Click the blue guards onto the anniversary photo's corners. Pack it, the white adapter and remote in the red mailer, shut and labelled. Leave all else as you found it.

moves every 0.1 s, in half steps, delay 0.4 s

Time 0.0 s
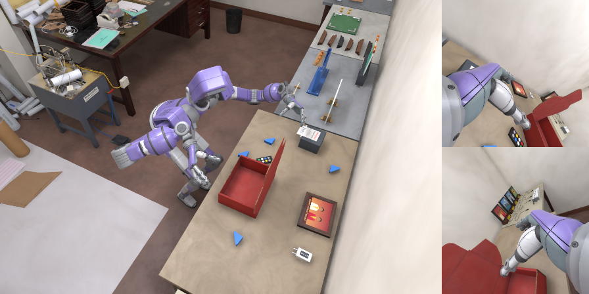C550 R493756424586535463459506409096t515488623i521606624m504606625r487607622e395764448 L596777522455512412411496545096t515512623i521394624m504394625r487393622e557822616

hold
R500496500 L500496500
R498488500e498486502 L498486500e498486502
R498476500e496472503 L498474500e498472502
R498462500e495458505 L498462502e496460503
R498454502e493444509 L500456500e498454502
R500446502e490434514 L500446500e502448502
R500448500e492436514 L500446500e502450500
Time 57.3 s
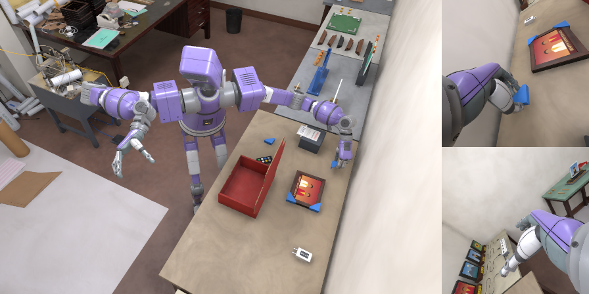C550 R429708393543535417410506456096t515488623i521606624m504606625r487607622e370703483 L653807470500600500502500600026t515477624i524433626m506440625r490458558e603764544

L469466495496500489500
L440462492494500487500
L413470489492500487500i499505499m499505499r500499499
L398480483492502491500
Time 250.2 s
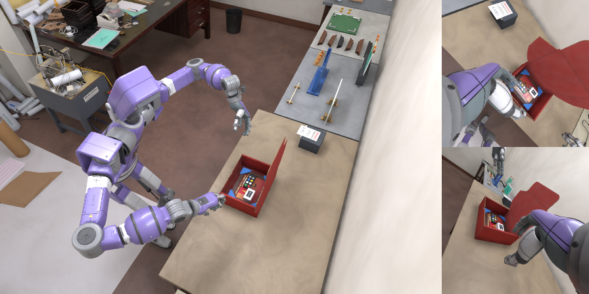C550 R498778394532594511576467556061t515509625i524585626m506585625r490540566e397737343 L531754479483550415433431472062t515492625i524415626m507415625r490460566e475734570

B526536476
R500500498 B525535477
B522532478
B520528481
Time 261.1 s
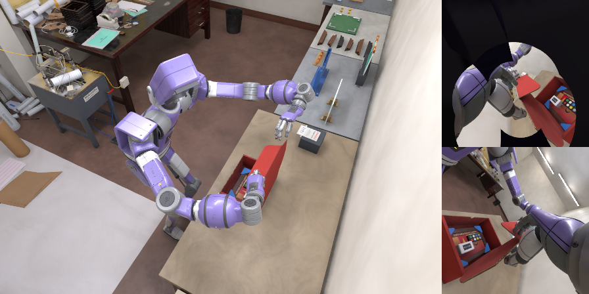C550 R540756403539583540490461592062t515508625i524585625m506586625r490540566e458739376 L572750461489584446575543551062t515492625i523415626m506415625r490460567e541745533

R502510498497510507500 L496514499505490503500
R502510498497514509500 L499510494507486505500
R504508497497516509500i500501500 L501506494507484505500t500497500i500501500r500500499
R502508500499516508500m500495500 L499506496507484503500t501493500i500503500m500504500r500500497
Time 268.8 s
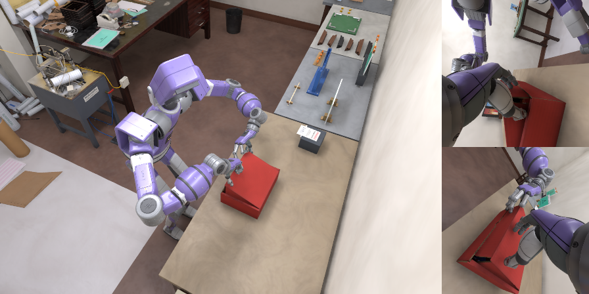C550 R519781432531594484543501590067t515506624i524587625m506588625r490540566e440740369 L532794470513576436587523544063t515493624i523415626m506415626r490460567e517770574

R496510503 L498502498500502502500
R494514503500502500500 L495502497
hold
R498506500500500502500 Lt501495500
R500504500i501501500
Lt501494500
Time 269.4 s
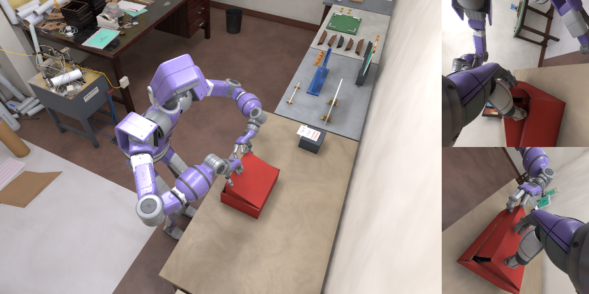C550 R519782433531594484543501590067t515506624i523587625m506588625r490540566e440741369 L532794470512576436587523544063t515493624i523415626m506415626r490460566e517771574

R498510500 L496500503t501496500i500497500m500498500
R494526503i502502500 L491494516
R489540506 L488482526
R489546506 L493462532
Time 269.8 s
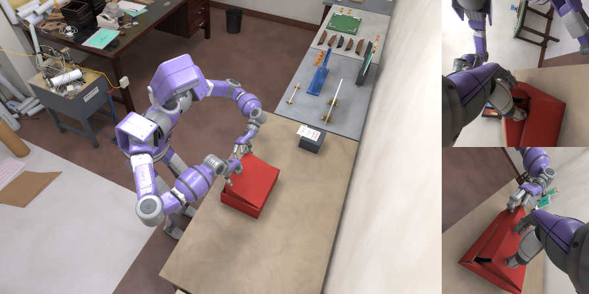C550 R518783433530594484544501590067t515506624i523587625m506588625r490540566e440741369 L531794470512576436587523544064t515494624i523415626m506415626r490459566e517771574

R490544504 L502444534t500502500
R494538503 L506430537t499503500
R494532503 L508430535t499504500
R496528503 L507442527
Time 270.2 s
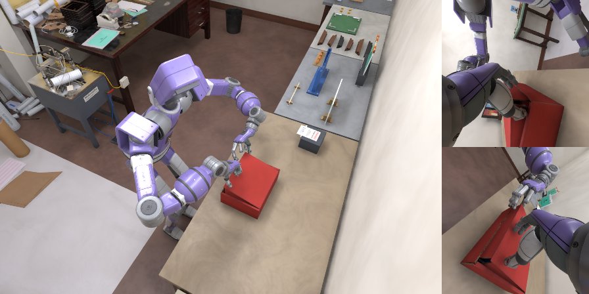C550 R517788433530594484544501590067t515506624i524588625m506588625r490540566e439744369 L530792473512576436587523544063t516491624i523412626m506413626r490459566e515767578

R498522500 L505460519t500501500
R500512500 L502480510
R500502498
R499482496i501500500
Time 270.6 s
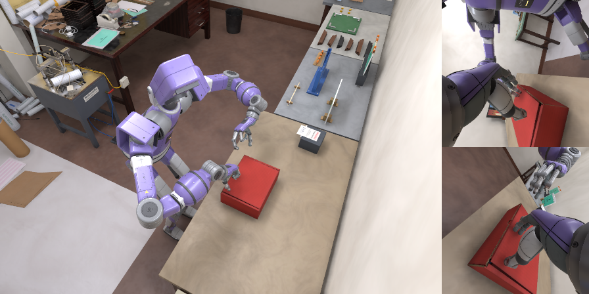C550 R516796434530594484544501590068t515506624i524589625m506588625r490540566e438748369 L531778481512576436587523544066t515494624i523412626m506413626r490459566e515759583

R499464496
R499454496i500499500
R497462496i499499500
R499480496
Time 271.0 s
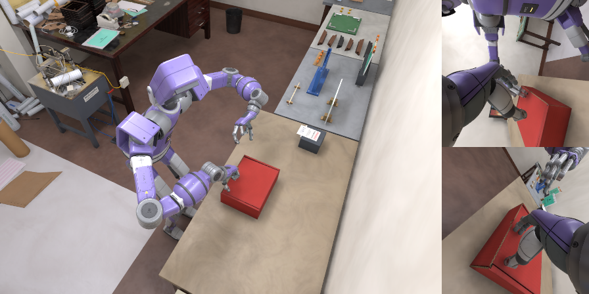C550 R515797434530594485544500590068t515506624i524589625m506588625r490540566e438748369 L531775482512576436587524544066t515494624i523412626m506413626r490459566e515758584

hold
hold
hold
R502484500506512497500t500505500i500495500m500496500e496488499 L513492504499486506500t500495500i500503500m500505500
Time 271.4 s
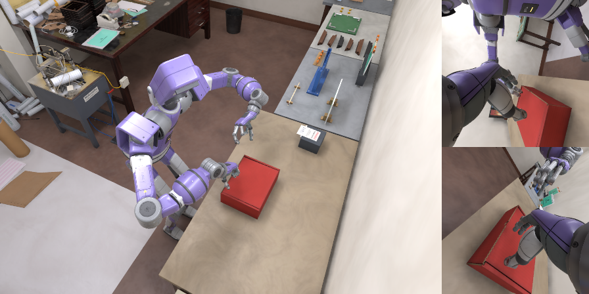C550 R515789433530594484543501590067t515506624i524588625m506588625r490540566e437744369 L531775482512576436587524544066t515494624i523412626m506413626r490459566e515758584

R508470499511526494500t500511500i500489500m500490500 L530488509500470514500t500489500i500509500m500510500
R518466499517538493500t500513500i500487500m500488500 L557496515499454520500t500488500i500511500m500512500e481466530
R530476497521546492500t500511500i500488500m500488500 L578510519496446523500t500489500i500511500m500507500e479466530
R544488495525554490500t500510500i500489500m500488500 L595522524494440525500t500497500i500505500m500506500
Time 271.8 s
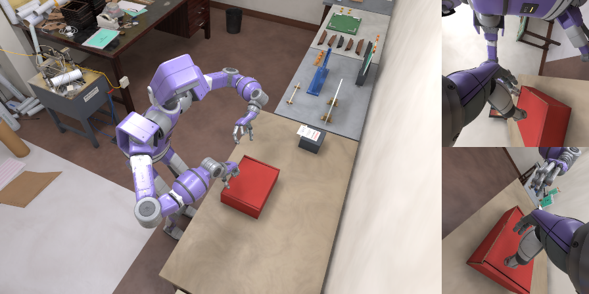C550 R515788433530594485546500589065t515507624i524586625m506587625r490540566e437744368 L532774482513576436585525547065t515493624i523413626m506414626r490459566e514757585

R550500494525556490500t500509500i500495500m500494500 L593526525494444521500t500498500i500504500
R551506491527556491500t500502500i500496500m500495500 L576522519495454517500m500502500
R551508489527556491500t500503500i500498500m500497500 L555518515496464511500t500494499i500505499m500503499r500500499
R541506491525554492500t500503500i500498500m500498500 L528510507497480505500t500499500i500501500m500501500r500500501
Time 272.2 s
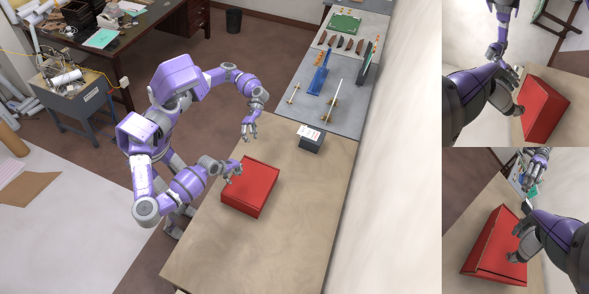C550 R521782433531594488571485569035t515521624i524571625m506572625r490540566e437745369 L547776486522578441558538572040t515480624i523425626m506425626r490459566e510752590

R532502495523550492500t501515496i499492498m500493498r500500498 L511504504t500499500r500500501
R520500497519540495500t500502500i500499500m500499500r500499500 Lm500499500
R510500498514528498500t500497501m500501501r500500501
R504500497508516499500i501504501
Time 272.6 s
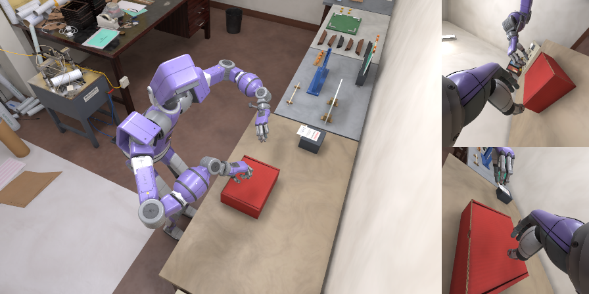C550 R530783431533594492588473538027t515525624i524567625m506567625r490540566e442753372 L559779490530578445535544582034t515478624i523429625m506429625r490459565e509751592

hold
R500500500t500499500
hold
hold
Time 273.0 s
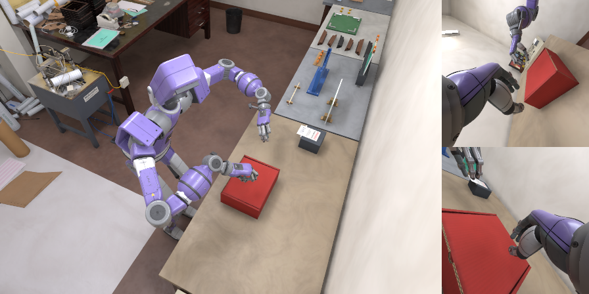C550 R534784430534594496594467509023t515528624i524565625m506566625r490540566e444758374 L559779490530578445534545583035t515478624i523428626m506428625r490459566e509750592

L500500498e499520494
Le494544489
Le491564483
Le490570477
Le489578469
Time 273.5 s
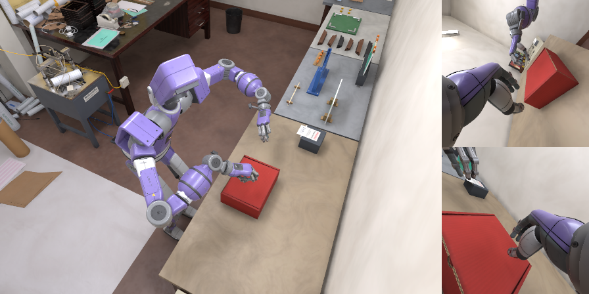C550 R534783430534594496594466509024t515527624i524566625m506566626r490540566e444759374 L559779490530578445534545583035t515478624i523428626m506428625r490459566e508752592

Le487580462
Le490582451
Le490580443
Le491578435
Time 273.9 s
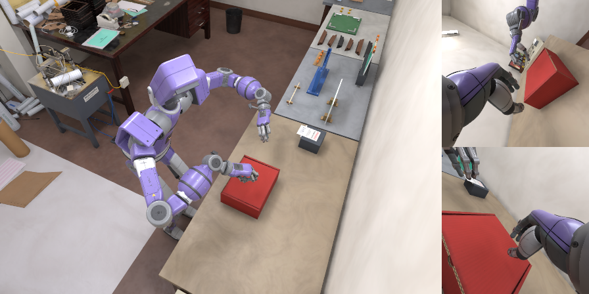C550 R534783430534594496594466509024t515527624i524566625m506566626r490540566e444759374 L559779490530578445534545583035t515478624i523428626m506428625r490459566e506766587

Le493572426
L500500500e496566419
Le497558413
Le500540427
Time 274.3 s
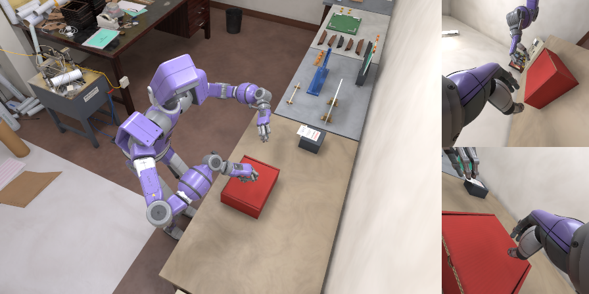C550 R534783430534594496594467509024t515527624i524566625m506566626r490540566e444758374 L559779490530578445534545583035t515478624i523428626m506428625r490459566e504782576

hold
hold
hold
hold
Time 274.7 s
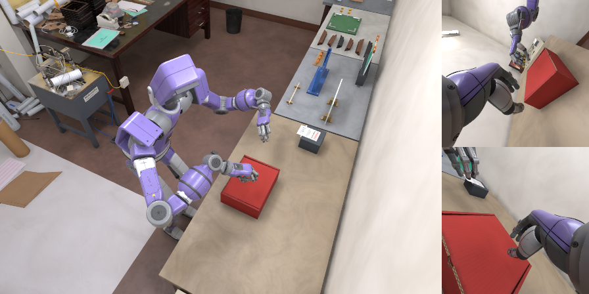C550 R534783430534594496594466509024t515527624i524566625m506566626r490540566e444759374 L559779490530578445534545582035t515478624i523428626m506428625r490459566e503794560

L521508506497486505500
L543518515494470511500
L564526528491454516500
L573530538487444516500
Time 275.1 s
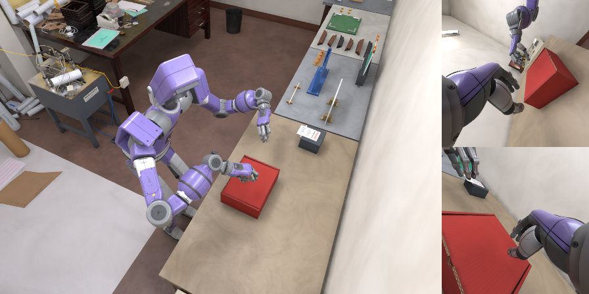C550 R534784430534594496594467509024t515527624i524566625m506566626r490540566e444759374 L559779490530578445534545583035t515478624i523428626m506428625r490459566e503795559

L580532551481438518500e464528480
L581532561478438516500e467528475
L581532569478440514500e474522476
L580530574480444512500e482516477
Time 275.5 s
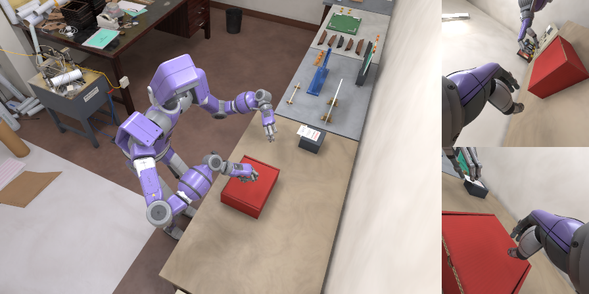C550 R534784430534594496594467509024t515527624i524566625m506566626r490540566e444759374 L573785496539578451500554584035t515478624i523428626m506428625r490459566e499797558

L576530578479446510500
L576530578477448508500
L574532577477450508500
L569534569477456506500
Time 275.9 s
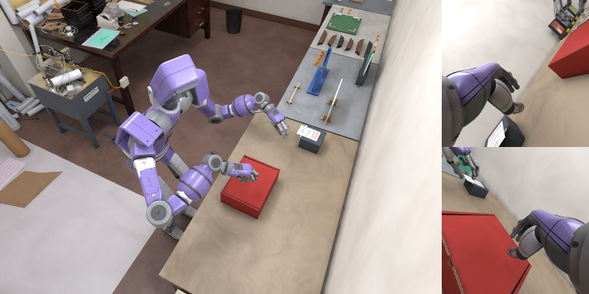C550 R534783430534594496594466509024t515527624i524566625m506566626r490540566e444758374 L588790509549575456466563570035t515478624i523428626m506428625r490459566e494802553

L552534556484470503500
L537530538492482501500
L519516519498492500500
L507506507
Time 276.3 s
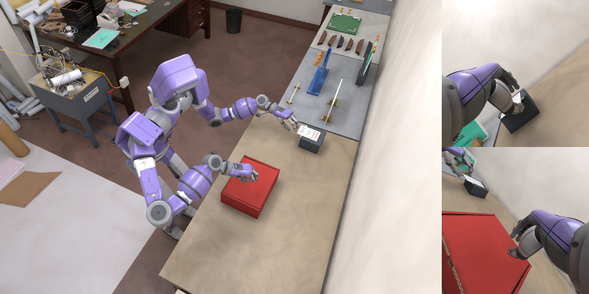C550 R534784430534594496594467509024t515527624i524566625m506566626r490540566e444759374 L605798526559572463441570540035t515478624i523428626m506428625r490459566e494803548

hold
hold
hold
L513500492
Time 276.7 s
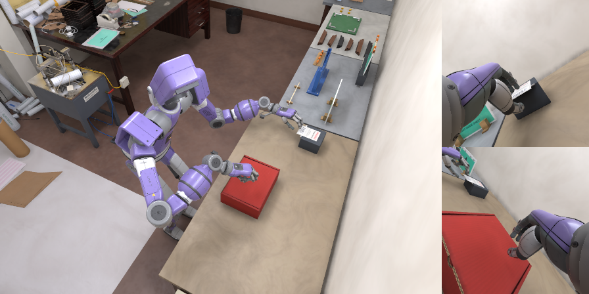C550 R534784430534594496594467509024t515527624i524566625m506566626r490540566e444759374 L608801530561571464439570536035t515478624i523428626m506428625r490459566e496803547

L526500483e523494482
L533498480
L529500481
L516498489
L506500497
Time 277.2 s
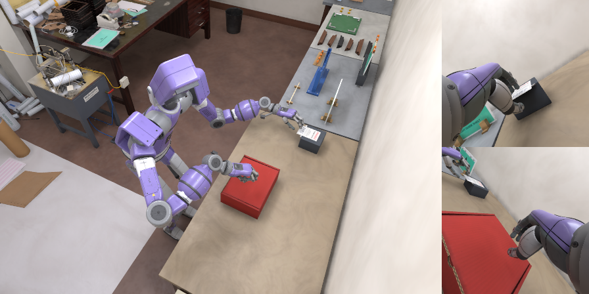C550 R534784430534594496594467509024t515527624i524566625m506566626r490540566e444759374 L611800528561571464439570536035t515478624i523428626m506428625r490459566e498802546

hold
L500500500500500498500t500498500i500504500m500503500
Lt500495500i500506500m500505500
Li500506500
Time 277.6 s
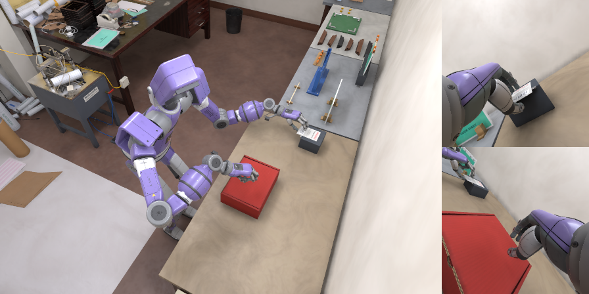C550 R534783430534594496594466509024t515527624i524566625m506566626r490540566e444759374 L615801526560571464439570536035t515478624i523428626m506428625r490459566e501801544

Lt500496500i500506500m500505500
Lt500496500i500506500m500505500
Li500506500m500505500
Lt500496500i500506500m500505500
Lt500496500i500506500m500505500
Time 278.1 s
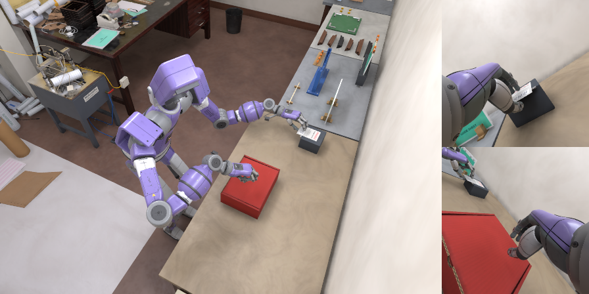C550 R534784430534594496594467509024t515527624i524566625m506566626r490540566e444759374 L615800526561571464439571536025t515474624i523434626m506433625r490459566e501801544

Lt500496500i500506500m500505500
Lt500496500i500507499m500505500
Lt500496500m500505500
Lt499495500i500502500m500505500
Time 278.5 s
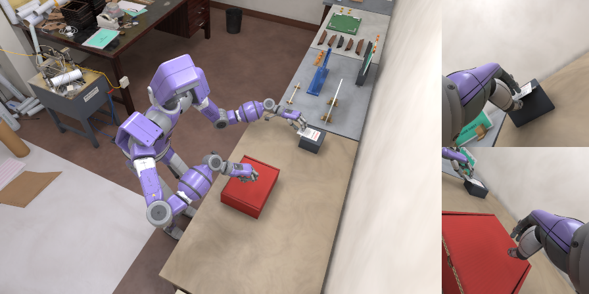C550 R534784430534594496594467509024t515527624i524566625m506566626r490540566e444759374 L615800526561571464439571536014t515470624i524441626m506439625r490459566e501801544

Lm500505500
Lt500496499i499504499m500501499r500500499
Lt501490496i498507497m500504497r500500497
Lt501484494i497510496m500507495
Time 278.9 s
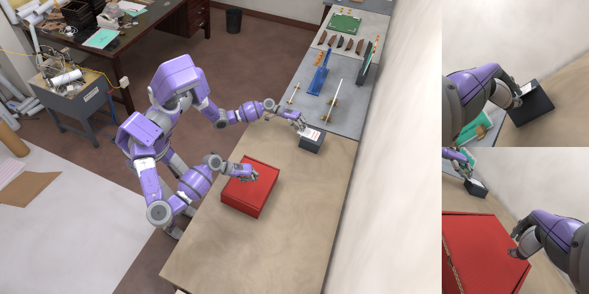C550 R534783430534594496594467509024t515527624i524566625m506566626r490540566e444759374 L614800526561570464439571536005t516466625i524447626m506445625r490459566e501801544

L502498500t501484494m499508496r500500497
L500482500t501487496i498510496m499508496r500500497
L500460500t502489496i498511495
L498438502t502489496i498512495m500508496r500500497
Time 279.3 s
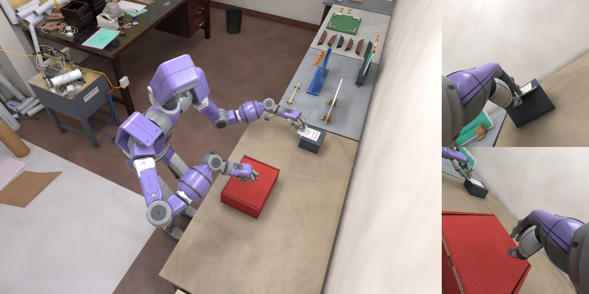C550 R534784430534594496594467509024t515527624i524566625m506566626r490540566e444759374 L614800526561570464440571536001t515463624i524447626m506446625r490459564e501801544

L498428502i497510496
L500426500i497508497r500499497
L500428498r500499497e523482502
L500428498e524482500
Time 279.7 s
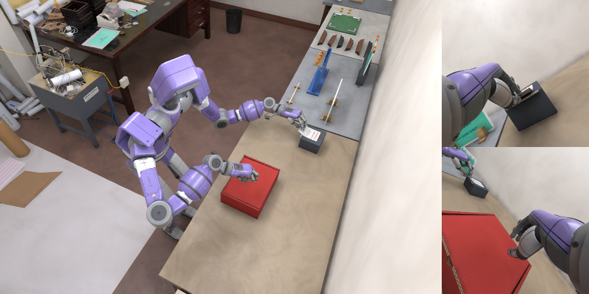C550 R534784430534594496594467509024t515527624i524566625m506566626r490540566e444759374 L615793526561571464439571536000t515460623i524450625m506448624r490459561e503800545

L500430500
L500440500m499506497r500499499
L500450500
L500472500
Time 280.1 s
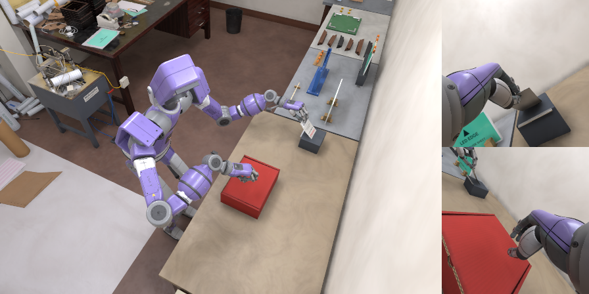C550 R534783430534594496594466509024t515527624i524566625m506566626r490540566e444758374 L614780525561571464439571536000t515460623i523450625m507449624r490458557e507796546

hold
hold
R501474494 L491486481
R502446487498498500500 L480470457
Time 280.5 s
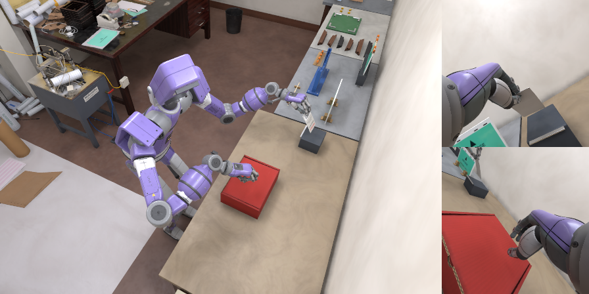C550 R534784430534594496594467509024t515527624i524566625m506566626r490540566e444759374 L614768526561571464439571536000t515460623i523450625m507449624r490457556e511793548

R502420475496494501500e502444486 L468454430
R504406465494488503500e495430481 L459450416498498500500e506506452
R506400450490480504500 L454448408e507506444
R508406440487472506500 L451450405e508502442
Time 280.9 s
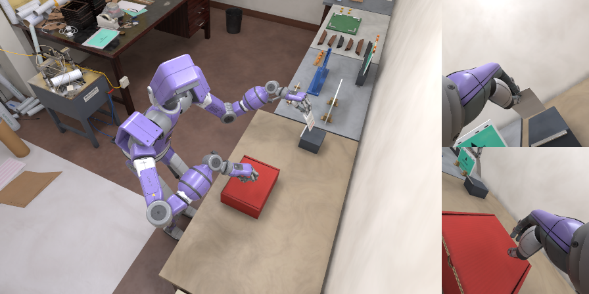C550 R534779429534594496594467510024t515527624i524566625m506566626r490540566e445756373 L613765522561571464439571536000t515460623i523450625m507449624r490457556e512793546

R507430424487468506500 L451452405e510496441
R505458410485466507500 L451452403e510492437
R502504402485466507500 L449456403e510490441
R500540403485466505500 L447456404500500500500e514486461
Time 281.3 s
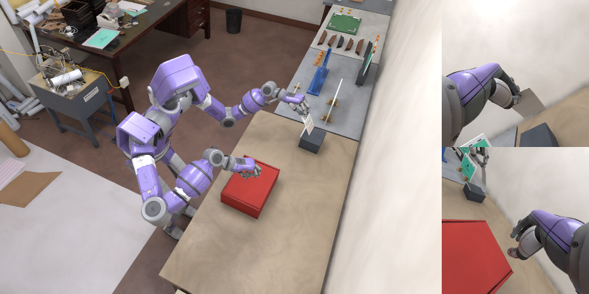C550 R535762422532594494593469521024t515527624i524566625m506566626r490540566e442742370 L605756506561570464439571535000t515460623i523450625m507449624r490457556e513794536

R495572412485466505500 L445462402e517484479
R493580424483466505500 L443466404e519480482
R491588435483466509500 L441472405500500502500e519478481
R491586445486464511500 L439476403e520474476
